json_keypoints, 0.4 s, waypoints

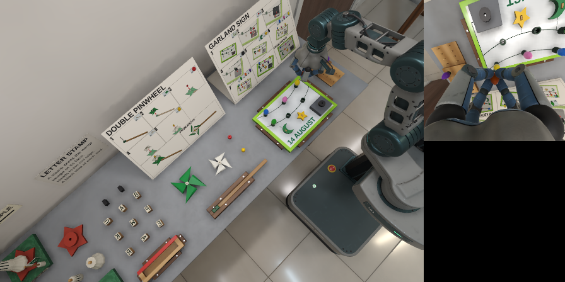R -30 -530 127, 0 -1 -100, 51 -86 1, 13, tips 0 -15 157, 16 0 157, 0 17 157, -16 0 157. Base. Camera 561 -276 1040, -14 -31 -94, -74 67 -11
{"arm": {"points": [-29.0, -528.7, 246.5, -38.0, -515.8, 126.4, -21.1, -544.2, 126.7], "thumb": [0.0, -15.0, 156.7], "index": [15.9, 0.0, 156.8], "middle": [0.0, 17.1, 156.8], "ring": [-16.3, 0.0, 156.7]}, "base": [0.0, 0.0, 0.000]}

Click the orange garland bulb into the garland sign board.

{"arm": {"points": [74.2, -484.6, 230.6, 69.1, -476.3, 110.6, 79.3, -493.5, 110.7], "thumb": [0.0, 7.0, 143.4], "index": [-16.0, 0.0, 134.8], "middle": [0.0, -16.1, 134.2], "ring": [15.8, 0.0, 134.3]}}
